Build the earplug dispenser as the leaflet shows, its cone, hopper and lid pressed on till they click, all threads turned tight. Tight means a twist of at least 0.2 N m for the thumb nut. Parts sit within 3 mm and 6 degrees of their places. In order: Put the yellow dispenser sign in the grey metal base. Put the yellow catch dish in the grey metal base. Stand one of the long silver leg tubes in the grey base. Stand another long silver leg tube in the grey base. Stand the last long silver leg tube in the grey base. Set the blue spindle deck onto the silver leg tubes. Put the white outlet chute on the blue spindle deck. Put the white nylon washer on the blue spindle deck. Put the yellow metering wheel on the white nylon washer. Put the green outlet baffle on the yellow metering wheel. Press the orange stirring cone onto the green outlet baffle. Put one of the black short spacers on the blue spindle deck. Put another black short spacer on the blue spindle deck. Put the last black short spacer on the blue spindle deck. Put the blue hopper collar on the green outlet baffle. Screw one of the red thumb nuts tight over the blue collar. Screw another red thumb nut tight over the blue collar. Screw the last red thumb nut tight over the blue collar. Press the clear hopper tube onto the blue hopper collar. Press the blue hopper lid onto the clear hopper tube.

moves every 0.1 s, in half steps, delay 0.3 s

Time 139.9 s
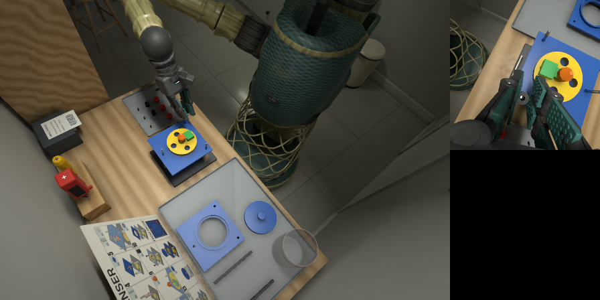C562 R484673375531590470431500428017e424636504

R502512500
R502510500
R500510500
R500510500
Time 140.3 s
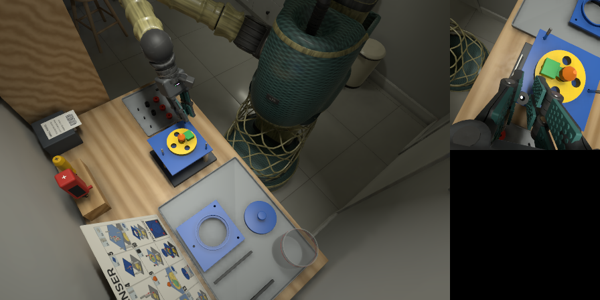C562 R484676375531590470431500428017e424637504

R500510500
R500506498
hold
R502500498
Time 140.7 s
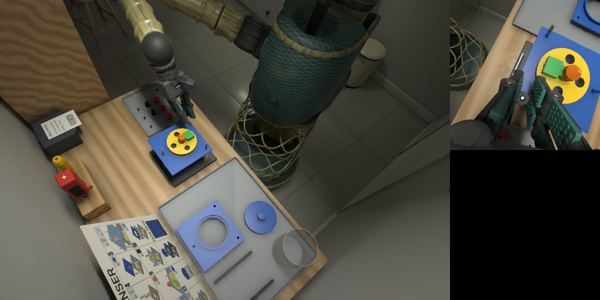C562 R484678375531590470431500428017e424638505

hold
R502500500
R502500502
hold
R500502500
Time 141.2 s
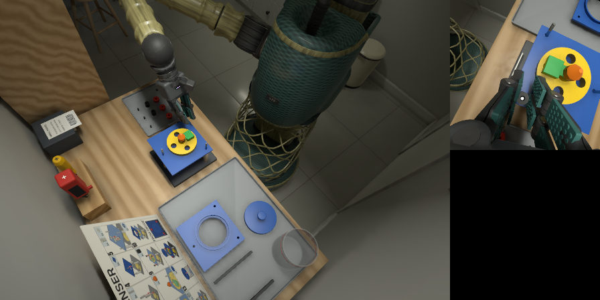C562 R484679375531590470431500428017e424638504

hold
R500504498
R502508498
R502510500
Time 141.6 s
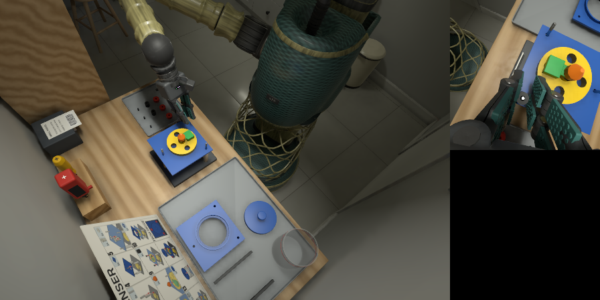C562 R484679375531590470431500428017e423638505

R502510500
R502510500
R500512500
R500512500
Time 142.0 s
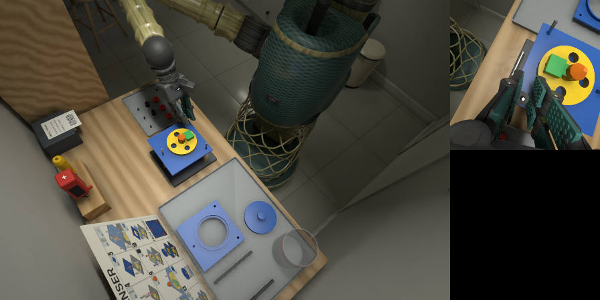C562 R484681375531590470431500428017e423639505

hold
hold
hold
R502500500500500502510
